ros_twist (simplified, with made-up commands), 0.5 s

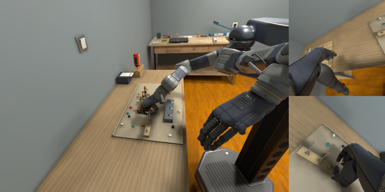R 590 -151 864, 0 0 -100, 94 -35 0, 5, tips 17 33 106, 18 61 108, 6 44 74, -10 40 66, -22 39 60. L 443 230 1087, 0 0 -100, -100 0 0, 96, tips 15 12 123, 21 -106 124, 4 -106 125, -13 -107 122, -28 -104 102. Base. Camera 669 457 1402, -9 -83 -55, -98 15 -8

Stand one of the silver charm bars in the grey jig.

right_twist: {linear: {x: -0.001, y: 0.001, z: -0.022}, angular: {x: 0.00, y: 0.00, z: 0.00}}
right_gripper: {position: 0.003}
right_thumb: {thumb_x: 0.000, thumb_y: 0.006, thumb_z: -0.001}
right_index: {index_x: 0.001, index_y: -0.005, index_z: 0.000}
right_middle: {middle_x: 0.000, middle_y: 0.000, middle_z: 0.000}
right_ring: {ring_x: 0.000, ring_y: 0.000, ring_z: 0.000}
right_little: {little_x: 0.000, little_y: 0.000, little_z: 0.000}
left_twist: {linear: {x: 0.000, y: 0.000, z: 0.000}, angular: {x: 0.00, y: 0.00, z: 0.00}}
left_gripper: {position: 0.096}
left_thumb: {thumb_x: 0.000, thumb_y: 0.000, thumb_z: 0.000}
left_index: {index_x: 0.000, index_y: 0.000, index_z: 0.000}
left_middle: {middle_x: 0.000, middle_y: 0.000, middle_z: 0.000}
left_ring: {ring_x: 0.000, ring_y: 0.000, ring_z: 0.000}
left_little: {little_x: 0.000, little_y: 0.000, little_z: 0.000}
cmd_vel: {linear: {x: 0.000, y: 0.000}, angular: {z: 0.000}}
